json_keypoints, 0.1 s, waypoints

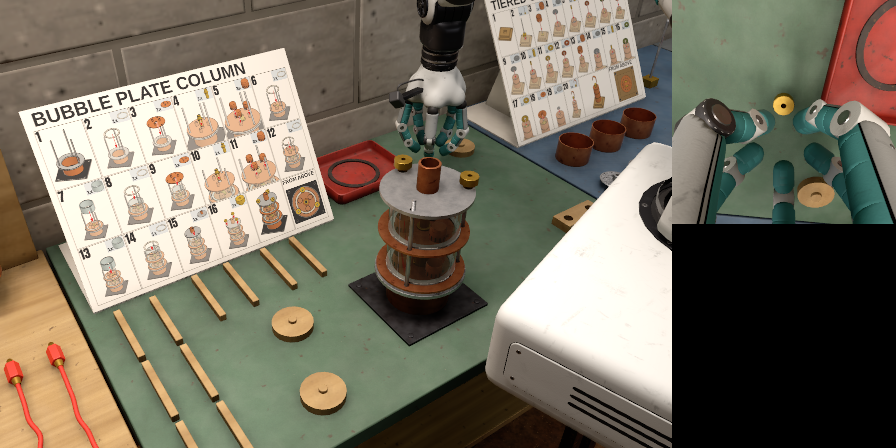R 557 -345 99, 0 0 -100, 47 -88 0, 34, tips 0 -25 147, 24 -8 147, 15 20 147, -15 20 147, -24 -8 147. Base. Camera 38 544 679, 51 -62 -60, -77 -64 0
{"arm": {"points": [556.7, -345.2, 219.2, 544.2, -321.3, 99.1, 569.7, -369.2, 99.2], "thumb": [0.0, -25.3, 146.6], "index": [24.1, -7.8, 146.7], "middle": [14.6, 20.4, 146.7], "ring": [-15.0, 20.1, 146.5], "little": [-24.2, -7.6, 146.8]}, "base": [0.0, 0.0, 0.000]}

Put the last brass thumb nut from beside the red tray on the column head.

{"arm": {"points": [556.7, -345.3, 189.2, 544.0, -321.0, 69.1, 569.9, -369.6, 69.2], "thumb": [0.0, -25.4, 146.6], "index": [24.6, -7.7, 146.6], "middle": [14.1, 20.3, 146.9], "ring": [-15.5, 20.5, 146.5], "little": [-24.9, -7.8, 146.3]}, "base": [0.2, -0.5, 0.000]}
